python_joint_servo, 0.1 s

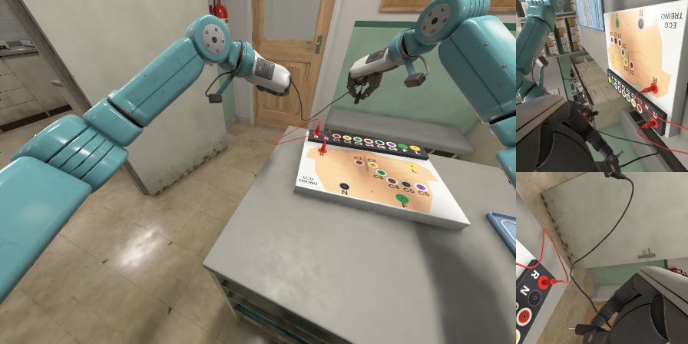R joints 103 35 -53 64 66 -74 -41, 736 -301 208, 42 -33 -84, 62 78 1, 0, tips 17 36 124, 17 58 125, 7 45 63. L joints 101 10 -59 64 86 -54 -81, 700 -56 225, 78 -27 -56, 33 94 0, 1, tips 15 -35 124, 16 -57 126, 7 -45 62. Torso joints 191. Base. Head 0 43. Camera 203 1 388, 73 0 -68, 0 -100 0
right.servo_j([1.794, 0.614, -0.924, 1.110, 1.153, -1.291, -0.707])
right.gripper.move(0.000)
right.move_thumb(0.017, 0.036, 0.124)
right.move_index(0.017, 0.058, 0.125)
right.move_middle(0.007, 0.045, 0.063)
left.servo_j([1.769, 0.170, -1.022, 1.123, 1.500, -0.950, -1.406])
left.gripper.move(0.001)
left.move_thumb(0.015, -0.035, 0.124)
left.move_index(0.016, -0.057, 0.126)
left.move_middle(0.007, -0.045, 0.062)
torso.move(0.191)
base.move(0.000, 0.000, 0.000)
head.move(0.001, 0.751)

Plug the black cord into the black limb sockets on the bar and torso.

right.servo_j([1.793, 0.617, -0.923, 1.112, 1.154, -1.291, -0.708])
right.gripper.move(0.001)
right.move_thumb(0.019, 0.051, 0.119)
right.move_index(0.019, 0.044, 0.119)
left.servo_j([1.770, 0.170, -1.023, 1.124, 1.498, -0.950, -1.403])
left.gripper.move(0.000)
left.move_thumb(0.016, -0.046, 0.121)
left.move_index(0.017, -0.047, 0.122)
base.move(0.006, 0.020, 0.006)
head.move(0.003, 0.749)
